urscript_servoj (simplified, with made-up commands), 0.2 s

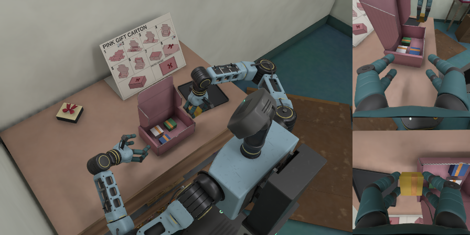R joints 85 44 -74 117 89 -102 -14, 417 -133 922, 6 -1 -100, 7 100 0, 42, tips 19 -28 130, 19 29 131, -19 29 131, -19 -29 131. L joints 15 50 -4 111 110 -81 34, 440 177 930, 9 -88 -47, -99 -11 1, 66, tips 18 41 131, 19 -41 131, -19 -40 131, -19 41 131. Torso joints 599. Base. Camera -181 576 2072, 43 -43 -79, -69 -73 2
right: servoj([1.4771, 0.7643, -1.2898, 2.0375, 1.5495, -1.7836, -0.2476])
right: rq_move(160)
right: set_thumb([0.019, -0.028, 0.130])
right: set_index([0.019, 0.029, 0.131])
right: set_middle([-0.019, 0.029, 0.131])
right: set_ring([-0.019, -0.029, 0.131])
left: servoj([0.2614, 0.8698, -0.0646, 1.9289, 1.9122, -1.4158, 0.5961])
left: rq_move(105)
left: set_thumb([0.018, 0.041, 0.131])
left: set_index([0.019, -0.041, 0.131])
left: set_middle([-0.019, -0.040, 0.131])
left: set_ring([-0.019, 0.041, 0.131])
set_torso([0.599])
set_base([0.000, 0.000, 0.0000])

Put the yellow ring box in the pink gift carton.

right: servoj([1.4931, 0.5227, -1.3226, 1.9028, 1.5159, -1.7815, -0.1434])
right: rq_move(194)
right: set_thumb([0.019, -0.021, 0.129])
right: set_index([0.019, 0.016, 0.128])
right: set_middle([-0.019, 0.016, 0.128])
right: set_ring([-0.019, -0.016, 0.128])
left: servoj([0.2598, 0.8702, -0.0627, 1.9301, 1.9130, -1.4154, 0.5956])
left: rq_move(104)
left: set_middle([-0.019, -0.041, 0.131])
set_base([0.000, 0.000, -0.0001])
